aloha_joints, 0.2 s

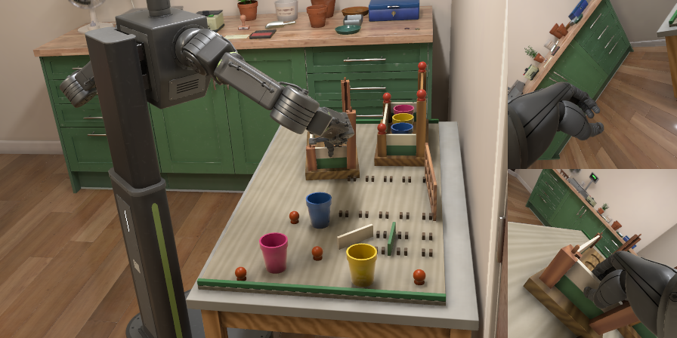R joints 29 69 -64 100 125 -24 -76, 435 -242 96, 15 25 -96, 49 82 29, 3, tips 13 33 102, 19 50 106, 4 48 106, -8 34 55, -18 33 50. L joints -51 26 53 132 45 -65 12, 240 495 178, -1 3 -100, -90 -43 -1, 16, tips 12 -25 105, 20 -53 106, 5 -54 105, -8 -34 56, -18 -33 50. Torso joints 795. Base. Camera -661 -1671 910, 45 79 -43, 84 -54 -10
[-0.895, 0.454, 0.930, 2.306, 0.778, -1.132, 0.207, 0.19, 0.012, -0.025, 0.105, 0.020, -0.053, 0.106, 0.005, -0.054, 0.105, -0.008, -0.034, 0.056, -0.018, -0.033, 0.050, 0.506, 1.202, -1.120, 1.746, 2.185, -0.421, -1.332, 0.04, 0.013, 0.033, 0.102, 0.019, 0.050, 0.106, 0.004, 0.048, 0.106, -0.008, 0.034, 0.055, -0.018, 0.033, 0.050, 0.795, 0.000, 0.000, 0.000]

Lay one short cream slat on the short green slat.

[-0.895, 0.454, 0.931, 2.306, 0.779, -1.133, 0.208, 0.19, 0.012, -0.025, 0.105, 0.020, -0.053, 0.106, 0.004, -0.054, 0.105, -0.008, -0.034, 0.055, -0.018, -0.033, 0.050, 0.506, 1.201, -1.121, 1.745, 2.184, -0.420, -1.332, 0.09, 0.013, 0.030, 0.102, 0.018, 0.052, 0.107, 0.004, 0.050, 0.107, -0.008, 0.034, 0.055, -0.018, 0.033, 0.050, 0.795, 0.000, 0.000, 0.000]
